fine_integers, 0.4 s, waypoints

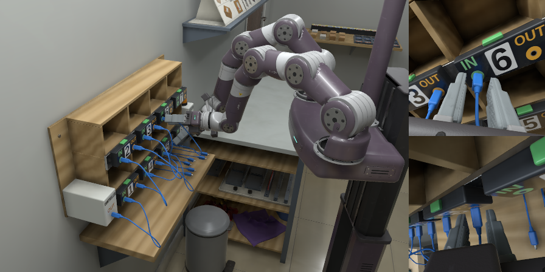R 548 -242 156, 69 37 -63, -20 -73 -65, 26. L 565 -156 298, 98 -17 -11, -20 -77 -61, 30. Base. Camera 374 1042 902, 5 -87 -48, -100 -7 3
54765,-24225,15592,-23319,5900,-8529,2563,56490,-15600,29821,-19447,8602,-18443,2975,0,0,0

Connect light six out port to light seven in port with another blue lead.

49438,-25184,18403,-23461,5947,-8840,2563,40798,-12907,30965,-15970,14064,-19344,2975,7,-2,0
